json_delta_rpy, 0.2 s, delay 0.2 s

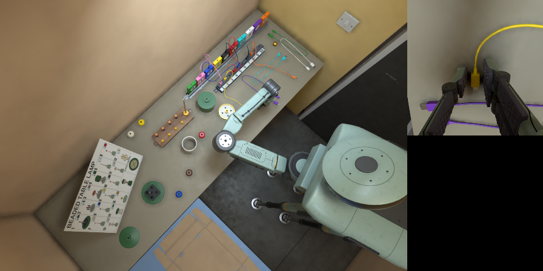R 504 -297 19, 0 -3 -100, 99 -10 0, 24. Base. Camera 552 328 1440, 10 -21 -97, -87 -49 1

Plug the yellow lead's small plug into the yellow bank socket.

{"arm": {"grip": 0.00}}
